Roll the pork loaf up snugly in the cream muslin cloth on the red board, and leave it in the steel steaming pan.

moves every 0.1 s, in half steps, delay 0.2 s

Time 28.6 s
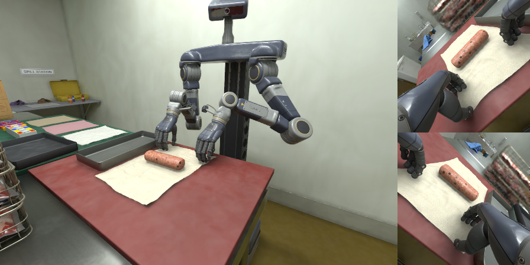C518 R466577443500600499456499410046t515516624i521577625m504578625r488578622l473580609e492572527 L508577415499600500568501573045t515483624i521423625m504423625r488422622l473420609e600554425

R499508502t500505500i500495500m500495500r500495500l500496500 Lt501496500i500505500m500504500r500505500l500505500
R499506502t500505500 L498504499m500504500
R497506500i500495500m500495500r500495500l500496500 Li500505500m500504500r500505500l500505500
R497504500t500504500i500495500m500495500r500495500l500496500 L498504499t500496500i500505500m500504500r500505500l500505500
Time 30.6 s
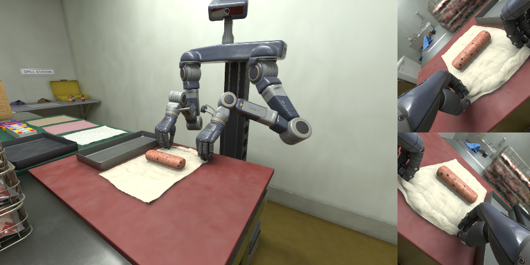C518 R466577441500600499456499410001t515535625i521552626m504551626r487549622l472552610e493572525 L507577414499600499568501573004t515465624i521447626m504445625r488449622l473448609e598554424

Rt502516495i499492497m500495497 Lt500493500m500505500
Rt503524491i498489495m501493496 L498504499
Rt503525491i498489496m501493497 Lt501489497i499507498m501503499
Lt502481493i498512495m501505497
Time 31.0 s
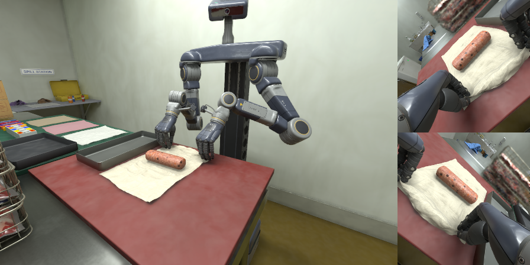C518 R466577441500600499456499410000t514536625i521548625m504548625r487547621l473549610e494572524 L507577414499600499568501573000t515463626i522449626m504451626r488453622l472451609e598554424

Lt503475490i497515494m501507496
hold
hold
R494490501 L500488497t505474490
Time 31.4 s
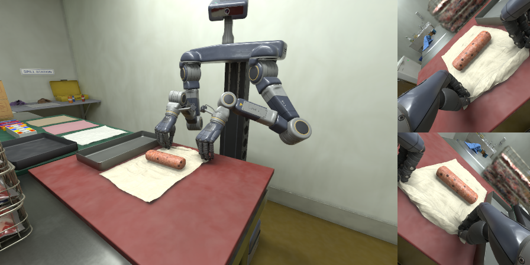C518 R466577440500600499456499410000t514538625i519550625m504548626r487547621l473549610e494572524 L506577414499600499568501573000t514462626i520450625m504452626r488453622l472451609e598554424

R491474495 L496470492
R486462486 L488460483
R484456479i501486494 L482456475
R479456469 L476456467
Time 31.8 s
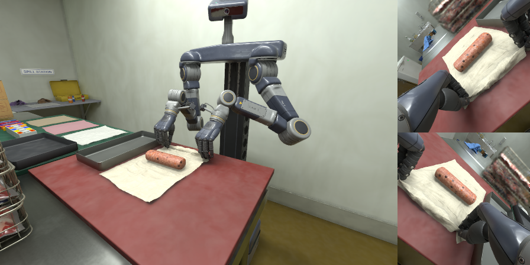C518 R465575440500600499456499410000t514539625i518551626m504546625r487547621l473549610e496572520 L506575413499600500568501573000t512462626i517450625m504452626r488453622l472451609e596554422

R473458464 L471460460
R476468470t503522491 L474468465e474472465
R484478479499500502500 L482478477e485478474
R492486491 L492488491
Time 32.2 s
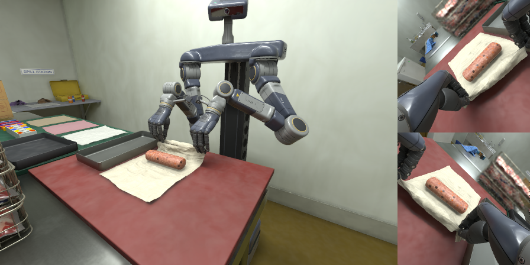C518 R460565433500600499456499410000t514540625i519552626m504545624r487547621l473549610e501567503 L501565405499600500568501573000t512462626i517450625m504452626r488453622l472451609e588549414

L498494499
hold
L500500503
hold
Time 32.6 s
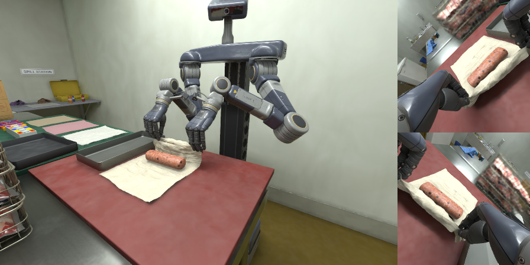C518 R458562430499600499456499410000t514540625i519552626m504545624r487547621l473549610e501565497 L498562402499600500569501573000t512462626i517450625m504452626r488453622l472451609e586546411

hold
R500502503 L500500503
R500502503 L500502503
hold
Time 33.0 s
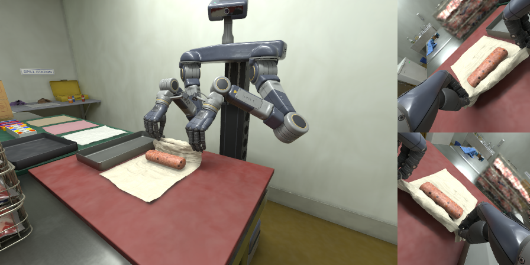C518 R458562430499600499456499410000t514540625i519552626m504545624r487547621l473549610e501565497 L498562402499600499568501573000t512462626i517450625m504452626r488453622l472451609e586546411

hold
hold
R490490487505500497500 L489490485503500497500
R479482469511500493500 L476482467508502491500
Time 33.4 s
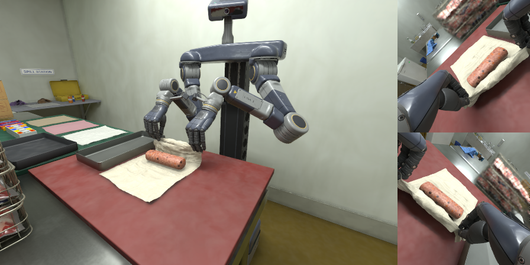C518 R458562430499600499456499410000t514540625i519552626m504545624r487547621l473549610e501565498 L498562402499600499568501573000t512462626i517450625m504452626r488453622l472451609e586546411

R466484451516500490500 L463484451514502486500
R459490440520500491500 L456492440518500484500
R459502443522500490500 L458506444518500484500
R464518452522500490500e473450441 L463520454516500484500e451464480
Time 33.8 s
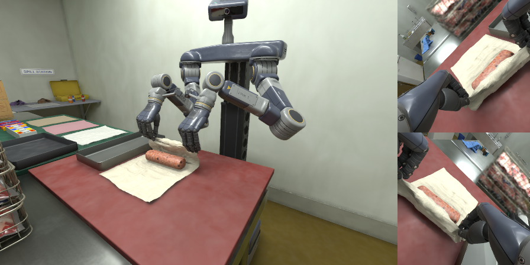C518 R453560422505599509456510411000t514540625i519552626m504545624r487547621l473549610e500559485 L492560394507599507569490572000t512462626i517450625m504452626r488453622l472451609e580541405

R474530463518500491500 L473532464514500486500
R480534471516500493500 L479538472512500489500
R484534479514500493500 L485538480510500491500
R487528484509500495500t503521491 L489530485506500492500t505475490
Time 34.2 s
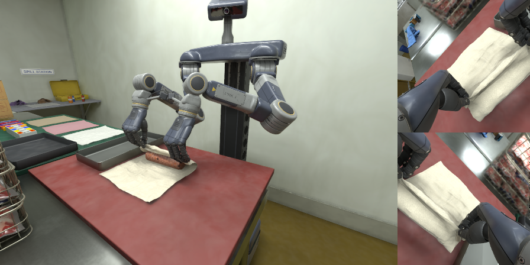C518 R446564412513596524458527414000t514540625i519552626m504545624r487547621l473549610e494548472 L485565384519596520566473569000t512463626i517450625m504452626r488453622l472451609e569533401

R494516492t502512495i501493498m500503500r499506501l498505500 L494516492504500495500t504483493i503507497m500500498r499495500l499495501
Rt501496499i502507500m499513501r500514501l498515501 Lt503500498i503494500m500490499r499487501l498484501
R502500504500500500500t501484500i501515500m500521501r500518501l499522500 Lt502512499i503482500m500484500r500479500l500477501
Rt500482501i500517500m500516501r500517500l501515499 Lt501515500i501482500m500481501l501484499
